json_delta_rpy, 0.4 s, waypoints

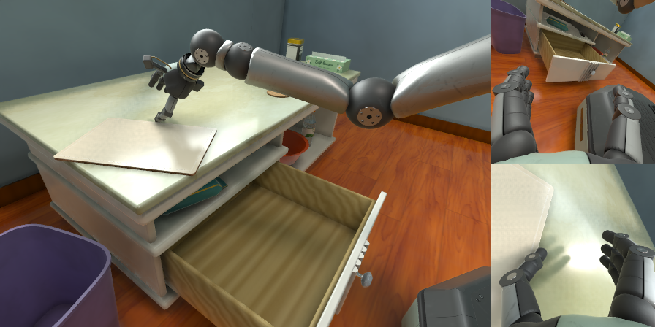R 632 -809 497, 46 -57 -68, -16 -81 57, 87, tips 0 -52 145, 23 53 147, 0 53 147, -23 53 147. L 405 83 356, 2 -98 -19, -94 -8 33, 126, tips 0 76 145, 23 -74 147, 0 -74 147, -23 -74 147. Camera 662 -60 765, -31 -78 -54, -94 33 5

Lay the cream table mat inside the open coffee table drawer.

{"right": {"position": {"x": 14.0, "y": 69.3, "z": 0.0}, "rotation": {"roll": 0.1, "pitch": 0.5, "yaw": -1.8}, "grip": 0.74, "thumb": {"thumb_x": 0.0, "thumb_y": -6.4, "thumb_z": -0.9}, "index": {"index_x": 0.0, "index_y": 0.4, "index_z": 0.0}, "middle": {"middle_x": 0.0, "middle_y": 0.4, "middle_z": 0.0}, "ring": {"ring_x": 0.0, "ring_y": 0.4, "ring_z": 0.0}}, "left": {"position": {"x": 0.7, "y": 0.3, "z": 0.5}, "rotation": {"roll": 0.0, "pitch": -0.1, "yaw": 0.0}}}
